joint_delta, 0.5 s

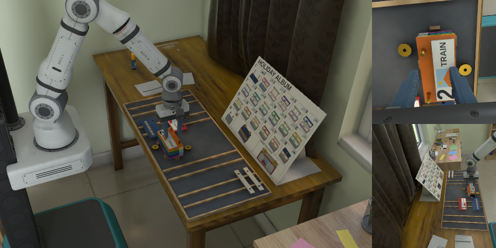R joints 25 20 121 0 39 -114, 452 -182 93, -1 0 -100, -100 1 1, 43. Torso joints 396. Camera -32 -1389 1112, 32 73 -60, 92 -40 1

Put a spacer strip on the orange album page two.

R570607307500585430480
